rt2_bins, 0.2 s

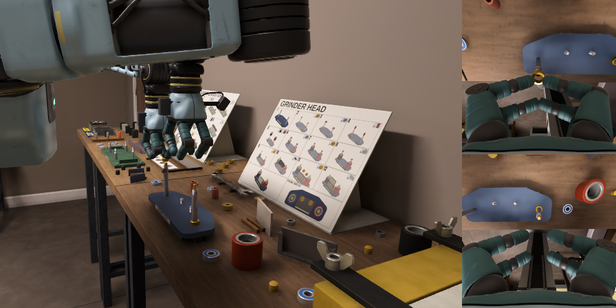R 355 -13 167, 0 0 -100, 0 -100 0, 23, tips 19 -20 109, 19 20 109, -19 19 109, -19 -19 109. L 355 177 121, 0 0 -100, 1 -100 0, 9, tips 19 12 109, 19 -13 109, -19 -6 107, -19 6 107. Base. Camera 110 -666 334, 46 86 -21, 89 -46 3

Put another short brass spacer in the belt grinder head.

0 128 128 128 128 128 128 201 128 128 128 128 128 128 128 128 128 128 128 128 127 128 121 128 128 128 255 128 128 128 128 128 128 128 128 128 128 128 128 128 128 128
